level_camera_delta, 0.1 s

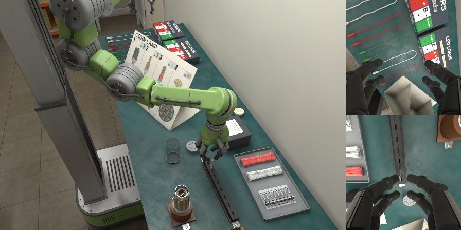R 127 759 541, -1 100 0, -97 -1 -25, 14, tips 18 -15 147, 18 15 147, -18 15 147, -18 -15 147. L -165 617 1378, 9 99 -4, 99 -10 -8, 80, tips 18 48 147, 18 -48 147, -18 -48 147, -18 48 147. Base. Camera 1656, -1 72 69, 100 1 0

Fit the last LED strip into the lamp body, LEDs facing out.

R506507511500493499499t500500500i500501500m500500500r500500500 L500500500500500500501t500500500i500499500m500499500r500501500 B500500500
